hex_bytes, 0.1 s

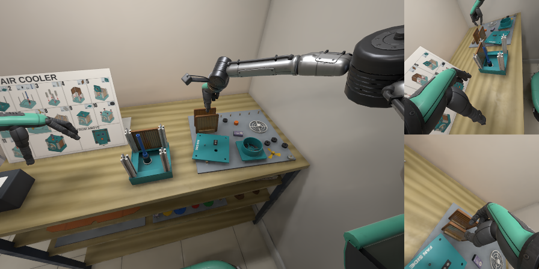R 26 390 560, -1 100 0, -17 0 99, 8, tips 15 31 124, 16 63 125, 6 44 74, -10 40 66, -22 39 59. L -424 358 302, 14 98 -10, -59 0 -80, 96, tips 15 12 123, 21 -106 124, 4 -106 125, -13 -107 122, -28 -104 102. Base. Head -14 41. Camera 550, 1 70 71, 100 -1 0

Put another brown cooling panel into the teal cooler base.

7FC7FD850800800800E9E800800800800800800800800800800800800800800800800800800800800800000800800800800800800800800800800800800800800800800800800800800
